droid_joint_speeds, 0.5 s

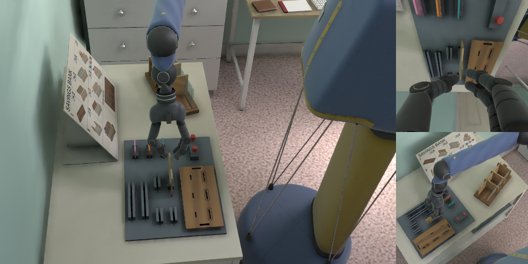R joints 86 5 -96 100 -64 1 -8, 584 300 969, -14 33 -93, -97 -24 6, 14, tips 0 -19 176, 15 17 178, -15 18 178. Torso joints 789. Camera 466 1281 2110, 3 -69 -73, -99 -10 6

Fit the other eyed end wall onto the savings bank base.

[-0.03, 0.00, -0.02, -0.01, 0.02, -0.03, -0.02, 0.91, 0.000, 0.000, 0.000, 0.000, 0.000, 0.000, 0.000, 0.000, 0.000, 0.000]
